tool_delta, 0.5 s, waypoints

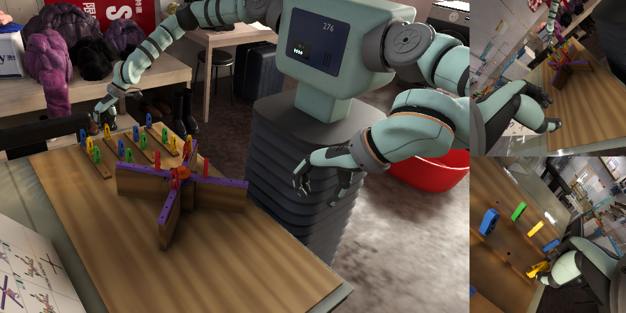R -387 630 1064, 0 100 0, -79 0 -61, 10, tips 13 24 104, 13 55 105, 6 37 62. L 173 362 447, 0 100 1, 85 0 -53, 31, tips 12 -18 104, 18 -61 105, 4 -62 105. Base. Camera 703, 5 55 83, 100 -9 0

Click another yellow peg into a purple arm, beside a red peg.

R500500502500500500490t500507498i501489497m500500498 L500500500t500500500i500501500m500500500 B500500500
